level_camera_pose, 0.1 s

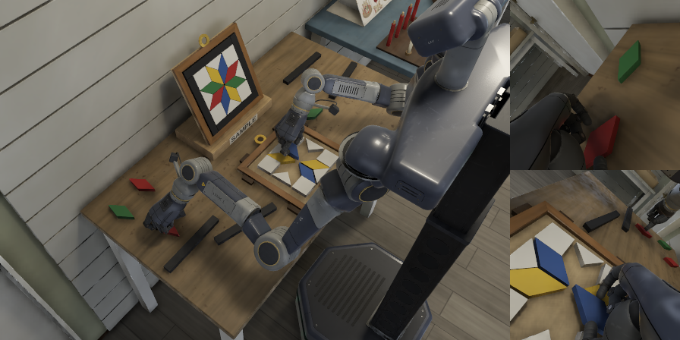R 114 1206 980, 1 100 0, -62 0 -79, 20, tips 17 22 106, 17 71 108, 6 45 64, -10 43 57, -22 41 52. L -265 1221 710, 1 100 0, 88 -1 48, 28, tips 16 -17 107, 16 -77 107, 6 -43 74, -10 -40 66, -21 -39 59. Base. Camera 1243, 0 80 60, 100 0 0
R529801495501600500438500421020t500500500i500500500m500500500r500500500l500500500 L434805427501600500588499548028t500500500i500500500m500500500r500500500l500500500 B500500500

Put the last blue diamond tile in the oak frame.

R529801495500600500438500421005t500503499i500496498r500499500l501500501 L433806427500600500587500549028l500499499
